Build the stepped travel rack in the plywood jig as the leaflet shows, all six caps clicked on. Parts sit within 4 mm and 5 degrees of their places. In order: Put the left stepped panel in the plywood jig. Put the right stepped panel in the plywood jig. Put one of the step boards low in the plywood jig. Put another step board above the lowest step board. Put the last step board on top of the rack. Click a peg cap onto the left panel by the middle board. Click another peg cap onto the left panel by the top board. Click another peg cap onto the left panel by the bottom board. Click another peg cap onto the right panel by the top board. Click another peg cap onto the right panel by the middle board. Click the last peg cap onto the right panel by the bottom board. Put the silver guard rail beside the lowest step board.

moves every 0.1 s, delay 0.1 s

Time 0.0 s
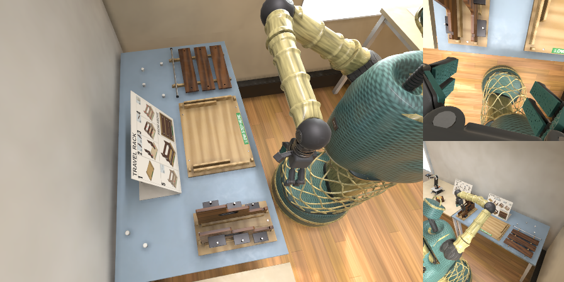C560 R568693332500600500500500600112e556624451

hold
B498500506
B495500521
B491500539
R502500497 B488499550
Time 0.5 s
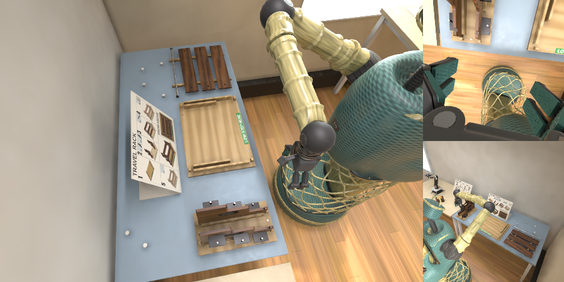C560 R572693328500600500496500600112e556624448

B488499550
B490500540
B494500521
R498500502
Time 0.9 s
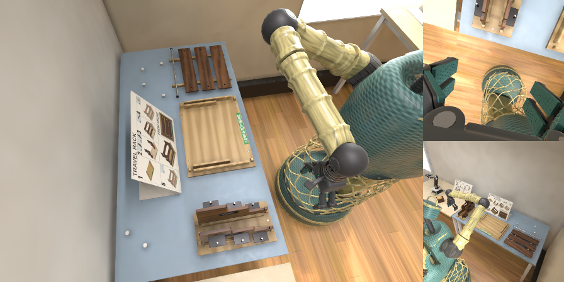C560 R587693313500600501483499599112e555624429

R498500502
hold
hold
R498490499
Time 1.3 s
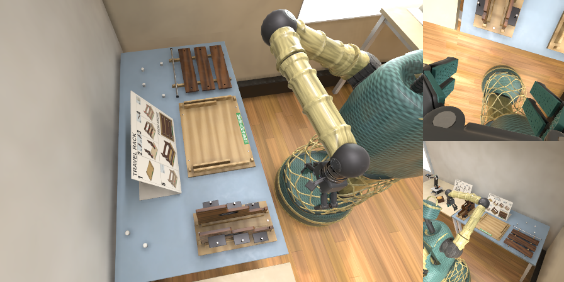C560 R587693313500600500483500599112e555624428

R492481499
R481479497
R471484496500500500485
R459493493
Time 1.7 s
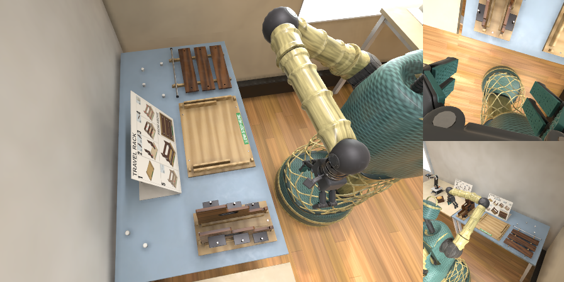C560 R582686312500600500483500599112e556622429

R451503492500500500464
R447508491
R446509491500499501475
R447508492
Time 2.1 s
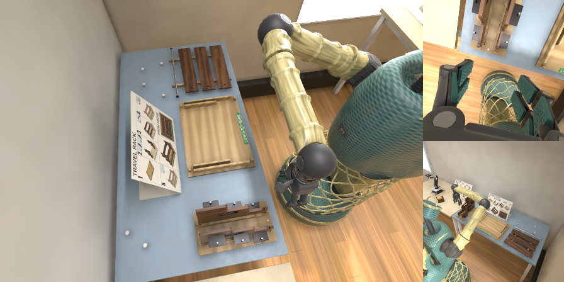C560 R561687309501600500483500599073e553628429

R447509492500500501471
R446508491
R446509491500499501500
R446509491
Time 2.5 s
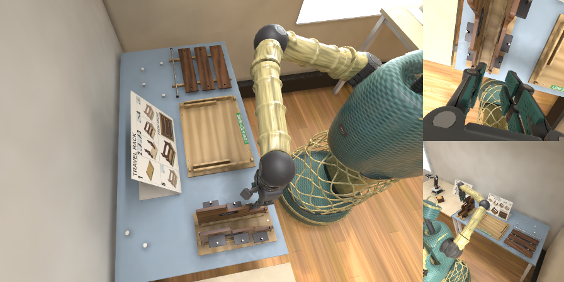C560 R538690305501600501482499598036e550634425

R447509491
R448510491
R454511492
R465511494
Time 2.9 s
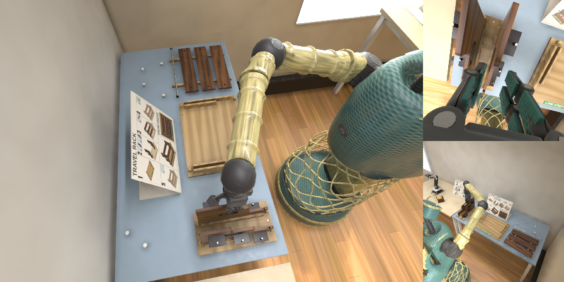C560 R515694301501600501481499598036e549642417

R476508496
R488504498
R496501499
hold
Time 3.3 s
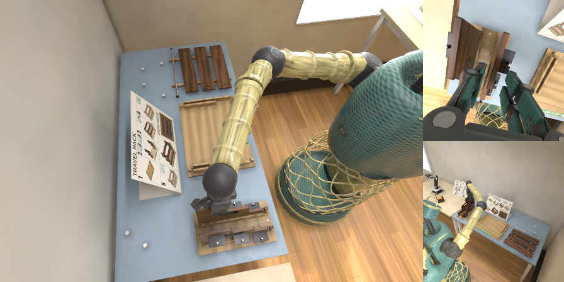C560 R506697300501600501482499598036e549646412

hold
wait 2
R501500499
hold
hold
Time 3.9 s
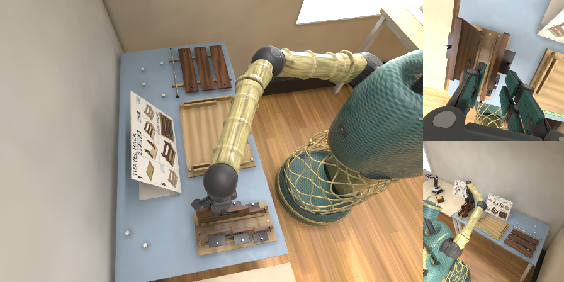C560 R506697300500600501481499598036e549646412

hold
R501507500
R501514501499499500500
R500518501
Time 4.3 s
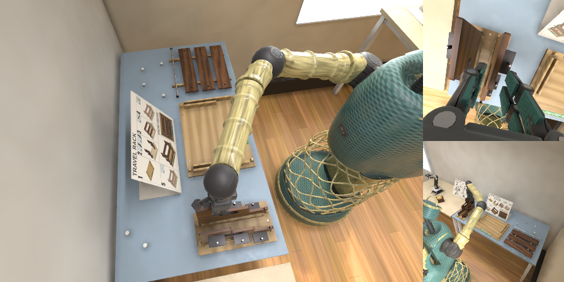C560 R507698299500600501481499598036e548646412

R499517501
R500517500
R500515499
R500508500
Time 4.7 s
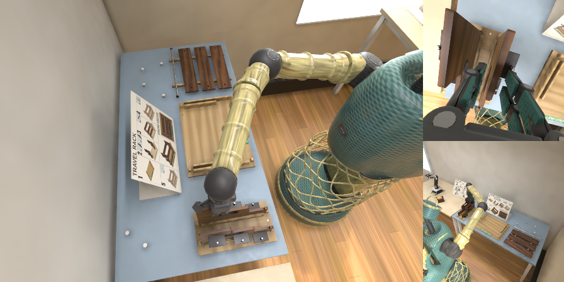C560 R507706300500600500481500598036e547650413

hold
R501499500
R501500500500500500464
R500500500
